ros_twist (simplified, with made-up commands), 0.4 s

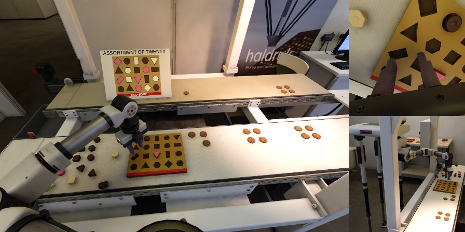R 658 129 61, 0 0 -100, 71 -71 0, 35. Base. Head -4 42. Camera 253 -6 603, 74 -5 -67, -7 -100 0

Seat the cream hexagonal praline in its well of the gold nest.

twist: {linear: {x: 0.015, y: 0.189, z: -0.019}, angular: {x: -0.01, y: 0.00, z: 0.50}}
gripper: {position: 0.035}
cmd_vel: {linear: {x: 0.000, y: 0.000}, angular: {z: 0.000}}
head: {pan: 0.00, tilt: 0.00}
